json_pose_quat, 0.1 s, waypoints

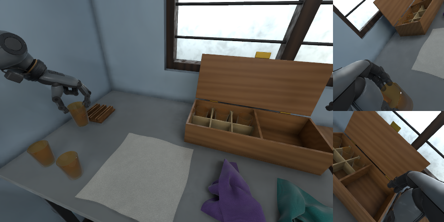R 529 -320 227, -1 0 -100, 99 17 -1, 96, tips 17 -13 122, 29 106 123, 6 107 125, -18 107 121. L 457 459 163, -1 0 -100, -86 51 1, 47, tips 17 -14 123, 26 -79 124, 6 -77 124, -14 -42 56. Base. Head 17 34. Camera 134 26 440, 79 24 -56, 30 -96 0
{"right": {"position": [0.529, -0.320, 0.227], "rotation": [0.004, -0.644, -0.765, 0.002], "gripper": 0.096, "thumb": [0.017, -0.013, 0.122], "index": [0.029, 0.106, 0.123], "middle": [0.006, 0.107, 0.125], "ring": [-0.018, 0.107, 0.121]}, "left": {"position": [0.457, 0.459, 0.163], "rotation": [0.002, 0.496, -0.868, -0.003], "gripper": 0.047, "thumb": [0.017, -0.014, 0.123], "index": [0.026, -0.079, 0.124], "middle": [0.006, -0.077, 0.124], "ring": [-0.014, -0.042, 0.056]}, "base": [0.000, 0.000, 0.000], "head": [0.301, 0.600]}

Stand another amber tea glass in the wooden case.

{"right": {"position": [0.529, -0.319, 0.227]}, "left": {"position": [0.492, 0.352, 0.189], "rotation": [0.003, 0.439, -0.899, -0.002], "gripper": 0.032, "thumb": [0.018, -0.030, 0.121], "index": [0.025, -0.071, 0.124], "middle": [0.006, -0.070, 0.122], "ring": [-0.013, -0.042, 0.056]}, "head": [0.298, 0.605]}
